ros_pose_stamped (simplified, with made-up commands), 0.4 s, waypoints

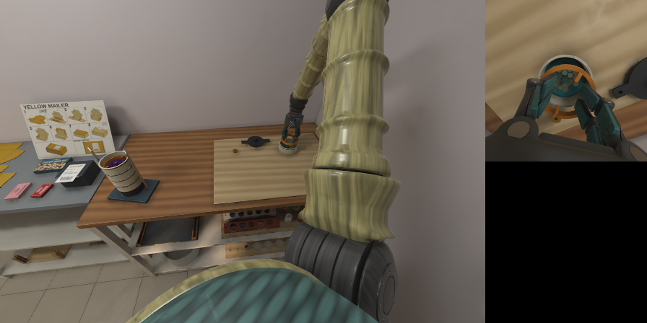R 517 -831 86, 1 0 -100, 99 17 1, 53. Base. Head -44 43. Camera 110 -69 677, 53 -50 -69, -69 -72 -1
pose: {position: {x: 0.5173, y: -0.8314, z: 0.0859}, orientation: {x: 0.645, y: 0.764, z: 0.004, w: 0.001}}
gripper: {position: 0.0529}
base: {forward: 0.0000, left: 0.0000, turn_left: 0.000}
head: {pan: -0.767, tilt: 0.751}

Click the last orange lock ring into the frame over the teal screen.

pose: {position: {x: 0.5172, y: -0.8286, z: 0.0879}, orientation: {x: 0.645, y: 0.764, z: 0.002, w: 0.003}}
gripper: {position: 0.0536}
base: {forward: 0.0003, left: -0.0001, turn_left: 0.000}
